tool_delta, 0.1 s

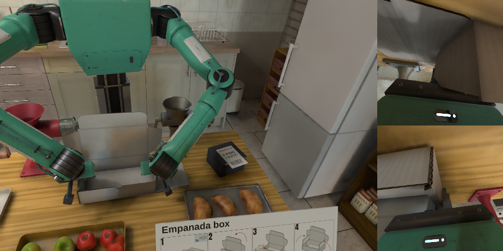R -341 678 608, -15 84 52, -96 1 -29, 11. L -102 694 695, -28 70 66, -94 -5 -35, 3. Base. Camera 717, 4 57 82, 100 -7 0

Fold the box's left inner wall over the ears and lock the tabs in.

R505520496496501500496 L509481512510502500497 B500500500
